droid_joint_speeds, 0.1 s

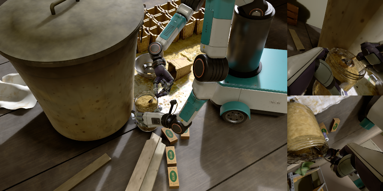R joints 45 -2 -69 57 96 -48 139, 362 285 233, 15 99 -4, -80 9 -59, 0, tips 15 41 121, 24 53 121, 6 55 122, -8 29 64, -17 31 56. L joints 24 36 -55 42 37 53 82, 419 291 127, 43 -80 -43, -88 -47 0, 93, tips 11 16 118, 22 -114 112, 4 -102 123, -12 -97 119, -28 -112 91. Torso joints 6. Camera 182 1193 1204, 18 -67 -72, -98 -22 -4

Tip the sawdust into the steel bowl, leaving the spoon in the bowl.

[0.13, -0.19, -0.14, -0.58, 0.49, -0.04, -0.45, 1.00, 0.000, 0.000, 0.000, 0.000, 0.000, 0.000, 0.000, 0.000, 0.000, 0.000, 0.000, 0.000, 0.000, 0.000, 0.000, 0.00, 0.00, 0.00, 0.00, 0.00, 0.00, 0.00, 0.00, 0.000, 0.000, 0.000, 0.000, 0.000, 0.000, 0.000, 0.000, 0.000, 0.000, 0.000, 0.000, 0.000, 0.000, 0.000, 0.001]
